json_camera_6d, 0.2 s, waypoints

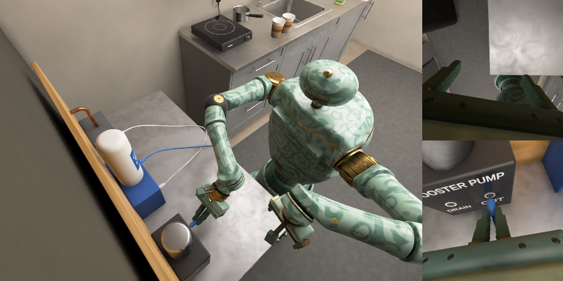R -48 281 768, -54 78 31, -64 -62 45, 11. L 219 258 651, 8 55 83, -45 -72 53, 110. Base. Camera 869, 2 -60 -80
{"right": {"position": [-0.048, 0.281, 0.768], "rotation": [-0.543, -0.045, -0.838, -0.643, -0.620, 0.450], "gripper": 0.011}, "left": {"position": [0.219, 0.258, 0.651], "rotation": [-0.888, 0.419, -0.189, -0.452, -0.720, 0.526], "gripper": 0.110}, "base": [0.000, 0.000, 0.000]}

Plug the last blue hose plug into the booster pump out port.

{"right": {"position": [-0.060, 0.288, 0.762], "rotation": [-0.530, -0.061, -0.846, -0.645, -0.618, 0.449], "gripper": 0.000}, "left": {"position": [0.217, 0.260, 0.651], "rotation": [-0.888, 0.420, -0.187, -0.452, -0.721, 0.525], "gripper": 0.110}, "base": [0.000, 0.000, 0.000]}
